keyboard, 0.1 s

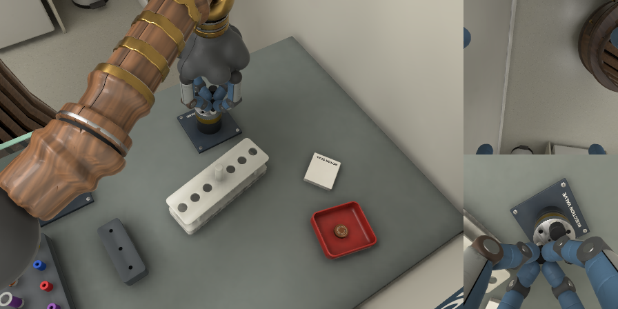R -26 569 457, 0 100 0, 69 0 72, 11, tips 0 -15 177, 15 0 177, 0 15 177, -15 0 177. L -164 579 963, 1 100 -1, -6 -1 -100, 195, tips 0 110 179, 110 0 179, 0 -110 179, -110 0 179. Base. Camera 688, 2 86 50, 100 -2 0

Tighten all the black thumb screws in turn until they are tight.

R> r1 e10 x4 index 1 0 1 middle 0 1 1 ring -1 0 2
